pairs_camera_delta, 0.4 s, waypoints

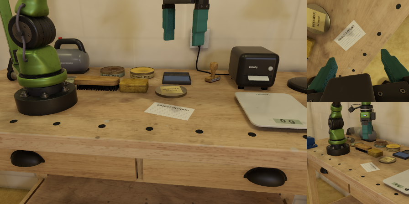R 69 -153 518, 1 92 40, 55 33 -77, 94. Camera 275, -1 -92 -40

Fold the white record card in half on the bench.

position x=-17 y=+58 z=+50 rotation rx=+0.1 ry=+26.3 rz=+11.6
